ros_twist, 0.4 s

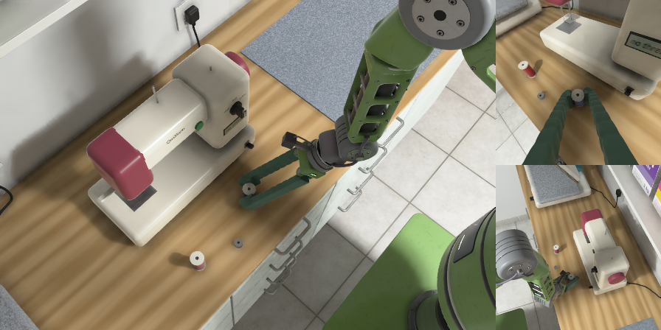R 628 197 40, 44 45 -78, 72 -70 0, 30. Camera 347 529 1055, 29 -34 -90, -73 -68 1

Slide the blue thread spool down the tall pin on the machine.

twist: {linear: {x: 0.010, y: 0.004, z: 0.063}, angular: {x: 0.00, y: 0.00, z: 0.00}}
gripper: {position: 0.001}
